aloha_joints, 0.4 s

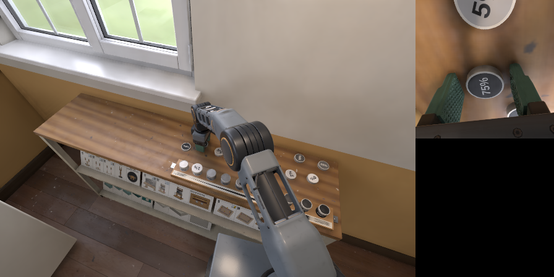R joints -35 65 59 0 56 -49, 548 346 13, 0 0 -100, -99 10 0, 58. Torso joints 455. Base. Camera 14 186 718, 62 16 -77, 25 -97 0
[-0.617, 1.134, 1.029, -0.004, 0.977, -0.850, 0.62, 0.455, 0.000, 0.000, 0.000]

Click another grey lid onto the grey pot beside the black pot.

[-0.617, 1.134, 1.029, -0.004, 0.977, -0.850, 0.32, 0.455, 0.000, 0.000, 0.000]
